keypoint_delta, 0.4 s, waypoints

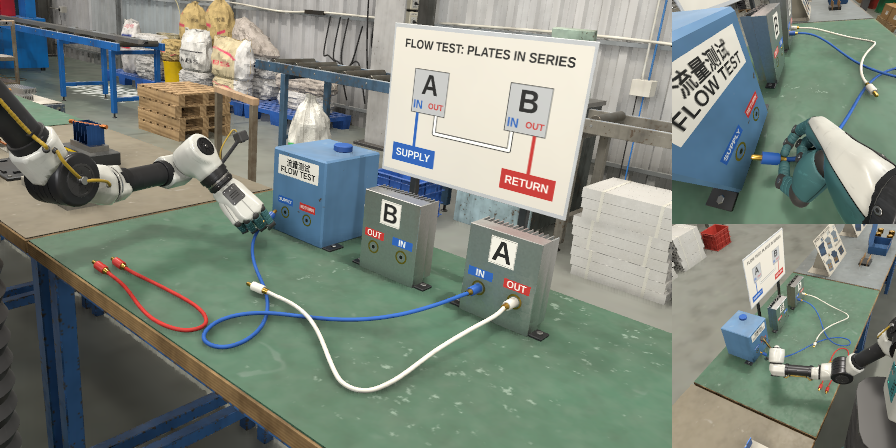R -127 494 1378, 39 78 50, 62 18 -76, 0, tips 15 35 107, 20 54 108, 6 45 62, -10 43 56, -22 42 51. Base. Camera 1347, 2 33 94, 100 -7 0

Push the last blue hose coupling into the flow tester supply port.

R508503503t503510495i500492495m500499500r500500500l501500500 B500500500
